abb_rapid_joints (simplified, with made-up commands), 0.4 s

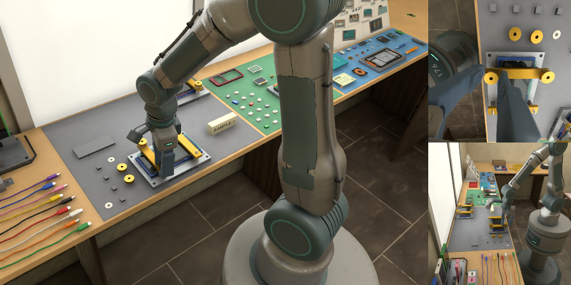R joints 10 11 131 -3 36 122, 416 -77 58, 4 -4 -100, 77 -64 6, 32. Torso joints 38. Base. Camera 22 474 760, 30 -67 -68, -88 -47 6
MoveAbsJ [10.2,10.5,130.6,-2.9,36.0,121.6], v10, fine, tool0;
g_MoveTo 32.0;
Set_torso [37.6];
Set_base [0.0,0.0,0.0];

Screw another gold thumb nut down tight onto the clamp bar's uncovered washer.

MoveAbsJ [10.4,10.4,130.8,3.1,35.5,61.8], v60, fine, tool0;
Set_base [0.0,0.1,0.0];
